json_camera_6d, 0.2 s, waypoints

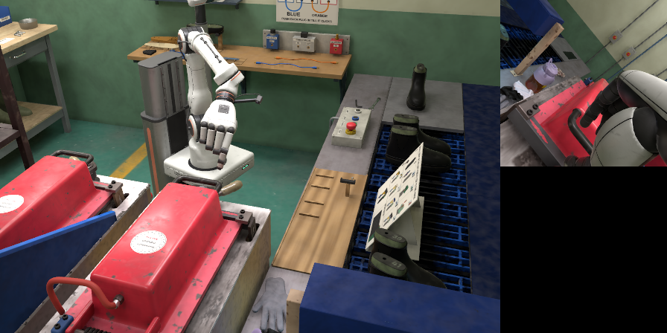R -92 -18 1630, -16 96 22, -1 23 -97, 31, tips 21 30 177, 21 103 178, 9 62 106, -14 57 94, -30 56 84. Base. Camera 1947, -3 -85 -52
{"arm": {"position": [-0.092, -0.018, 1.630], "rotation": [0.987, 0.157, 0.028, -0.008, 0.225, -0.974], "gripper": 0.031, "thumb": [0.021, 0.030, 0.177], "index": [0.021, 0.103, 0.178], "middle": [0.009, 0.062, 0.106], "ring": [-0.014, 0.057, 0.094], "little": [-0.030, 0.056, 0.084]}, "base": [0.000, 0.000, 0.000]}

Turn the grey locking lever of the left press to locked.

{"arm": {"position": [-0.068, -0.005, 1.675], "rotation": [0.958, 0.077, 0.276, 0.229, 0.371, -0.900], "gripper": 0.031, "thumb": [0.021, 0.030, 0.177], "index": [0.021, 0.103, 0.178], "middle": [0.009, 0.062, 0.106], "ring": [-0.014, 0.057, 0.093], "little": [-0.031, 0.056, 0.084]}, "base": [0.000, 0.000, 0.000]}
